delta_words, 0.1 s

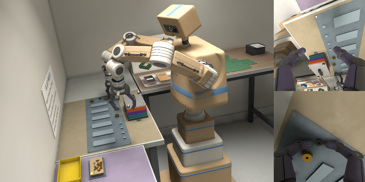R -268 809 1830, 0 100 0, 66 0 -75, 26, tips 0 -22 130, 0 21 131. L -142 628 1295, 2 97 24, -99 0 10, 68, tips 0 43 146, 0 -42 147. Base. Camera 810, -5 39 92, 99 12 0

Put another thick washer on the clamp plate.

R down 1 tipaway 0t500499500i500501500 L right 0 open 1t500501500i500500500 B500500500
